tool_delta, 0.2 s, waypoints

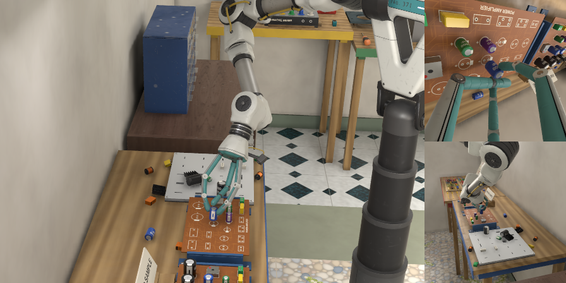R 28 963 1499, -31 74 -60, -29 -67 -68, 22, tips 0 24 184, 15 4 203, -14 3 202. Base. Camera 1033, 1 45 89, 100 -2 0

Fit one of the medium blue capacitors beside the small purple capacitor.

R502499500499502504485t500500500i482496495m518498495 B500500500
